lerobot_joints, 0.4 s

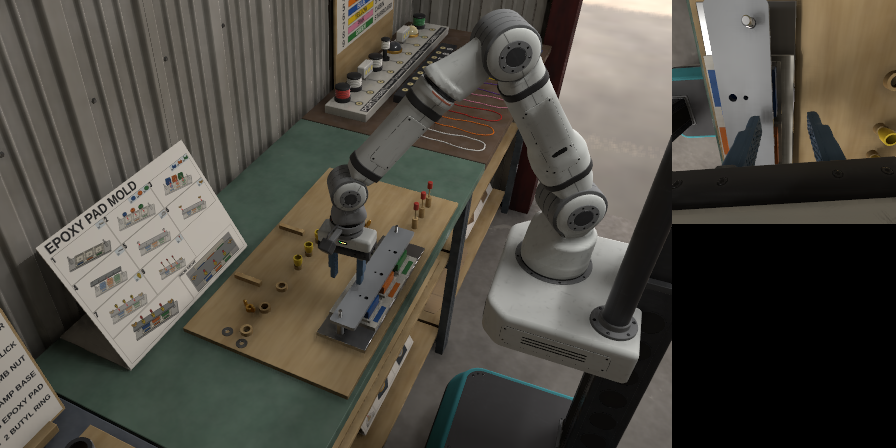R joints -32 25 116 0 40 -60, 453 250 94, -1 0 -100, 100 3 -1, 47. Torso joints 512. Base. Camera 96 1122 986, 31 -71 -63, -92 -40 0
{"j1.pos": -32.3, "j2.pos": 24.9, "j3.pos": 115.6, "j4.pos": 0.4, "j5.pos": 39.8, "j6.pos": -59.8, "grip.pos": 43, "t1.pos": 511.8, "forward.pos": 0.0, "left.pos": 0.0, "turn_left.pos": 0.0}

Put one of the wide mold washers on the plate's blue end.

{"j1.pos": -35.8, "j2.pos": 35.4, "j3.pos": 96.7, "j4.pos": 0.1, "j5.pos": 48.6, "j6.pos": -62.4, "grip.pos": 34, "t1.pos": 511.8, "forward.pos": 0.0, "left.pos": 0.0, "turn_left.pos": 0.0}
